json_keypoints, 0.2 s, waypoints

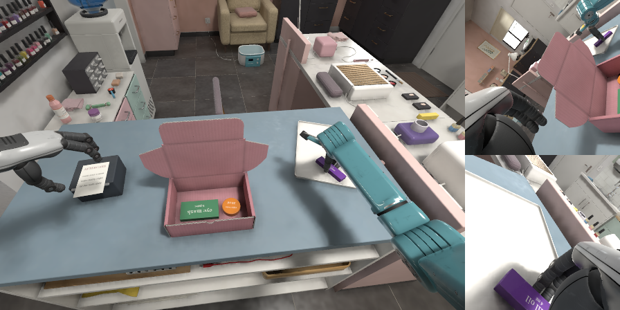R 537 -386 882, 0 -1 -100, 47 -88 0, 24, tips 15 25 125, 21 64 126, 4 64 126. L 408 274 1108, 24 -9 -97, -68 69 -24, 68, tips 15 -5 124, 21 -88 126, 4 -89 125. Base. Camera 122 -8 1440, 67 -7 -74, -10 -100 0
{"right": {"points": [536.9, -385.0, 1002.0, 526.6, -366.5, 881.9, 547.3, -404.8, 882.1], "thumb": [14.9, 25.2, 124.7], "index": [21.0, 63.7, 125.8], "middle": [4.3, 63.7, 125.5]}, "left": {"points": [378.5, 285.0, 1223.7, 377.5, 304.3, 1097.4, 437.5, 243.3, 1118.3], "thumb": [15.3, -5.5, 124.5], "index": [21.1, -88.3, 125.6], "middle": [4.2, -88.8, 125.3]}, "base": [0.0, 0.0, 0.000]}

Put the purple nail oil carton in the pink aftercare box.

{"right": {"points": [535.6, -383.4, 1013.6, 528.1, -371.2, 893.7, 541.4, -395.3, 893.6], "thumb": [16.9, 42.0, 119.9], "index": [20.9, 53.4, 122.6], "middle": [4.7, 58.0, 123.3]}, "left": {"points": [379.0, 285.0, 1224.2, 377.7, 304.3, 1097.9, 437.5, 243.5, 1118.5], "thumb": [15.6, -5.7, 124.5], "index": [21.1, -88.7, 125.6], "middle": [4.2, -88.4, 125.3]}, "base": [0.2, -0.3, 0.000]}
